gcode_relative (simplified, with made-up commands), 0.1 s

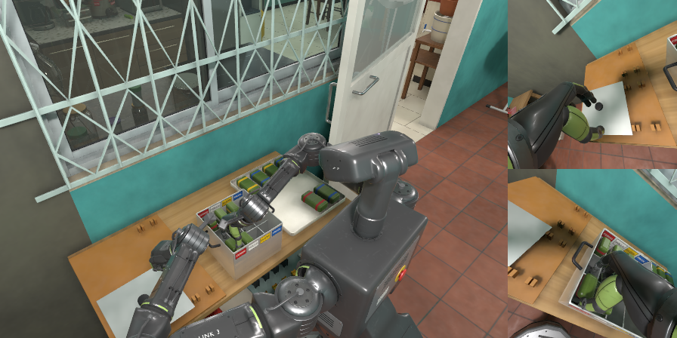R 431 59 141, -8 12 -99, 99 -12 -10, 40, tips 15 9 124, 15 83 125, 6 45 62, -10 43 56, -22 42 51. L 432 283 218, 1 0 -100, -96 -28 -1, 50, tips 15 -14 124, 24 -79 125, 7 -79 125, -10 -40 66, -22 -39 60. Base. Camera -184 574 1089, 55 -56 -62, -72 -70 -1

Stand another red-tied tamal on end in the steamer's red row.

T1 G91 G1 X1.4 Y-2.5 Z8.9 A-0.2 B-0.1 C0.5 S39.7
T2 G91 G1 X0.0 Y0.0 Z0.0 A0.0 B0.0 C0.0 S49.5
